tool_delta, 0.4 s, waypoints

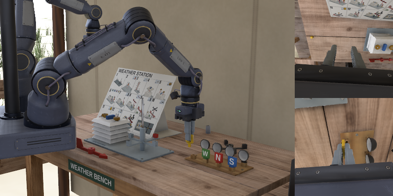R 157 444 1546, 1 100 0, 73 -1 68, 5. L -246 218 2011, 0 100 0, 64 0 -77, 34. Base. Camera 533, 0 19 98, 100 0 0

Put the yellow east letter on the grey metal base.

R587449469501501500495 L500499500 B500500500
